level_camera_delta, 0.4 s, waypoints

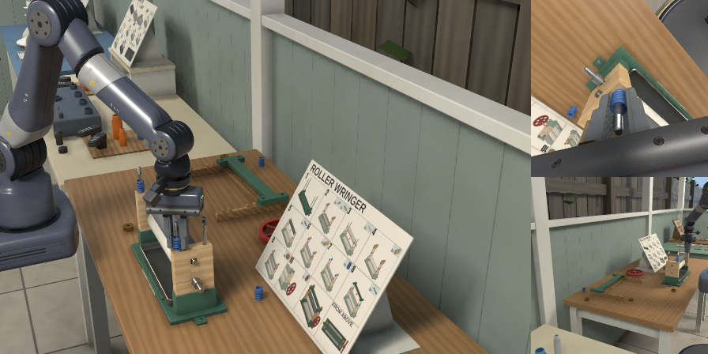R -189 713 1278, -1 100 -1, -99 0 11, 18. Base. Camera 898, 0 41 91, 100 1 0

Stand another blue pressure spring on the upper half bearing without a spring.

R500502500500500500514 B500500500
